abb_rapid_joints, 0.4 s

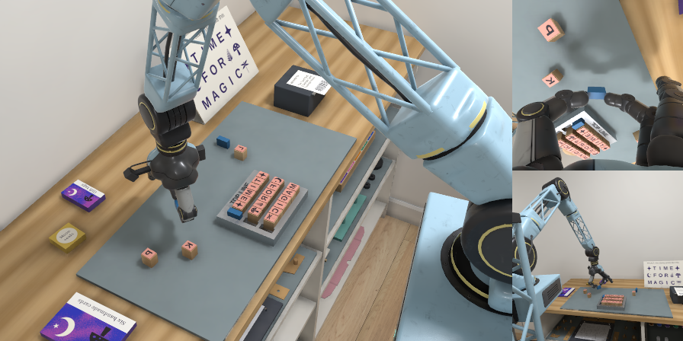R joints 3 49 -15 109 22 21 12, 667 -186 76, 4 -8 -100, 69 -72 8, 24, tips 0 -27 158, 30 106 171, 0 21 160, -30 108 169. Torso joints 663. Base. Camera 199 599 996, 26 -69 -67, -94 -35 0
MoveAbsJ [3.3,48.7,-15.4,109.3,22.0,21.3,12.5], vmax, fine, tool0;
g_MoveTo 24.1;
Set_thumb [0.0,-26.6,157.6];
Set_index [30.3,105.7,171.0];
Set_middle [0.0,20.8,160.3];
Set_ring [-30.3,108.0,169.4];
Set_torso [662.7];
Set_base [0.0,0.0,0.0];

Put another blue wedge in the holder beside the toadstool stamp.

MoveAbsJ [15.1,41.7,-6.9,126.2,9.2,4.2,-9.8], vmax, fine, tool0;
g_MoveTo 9.5;
Set_thumb [0.0,-24.9,156.7];
Set_index [30.3,106.0,170.6];
Set_middle [0.0,17.5,158.3];
Set_ring [-30.3,105.1,170.8];
Set_base [0.0,-0.1,0.0];
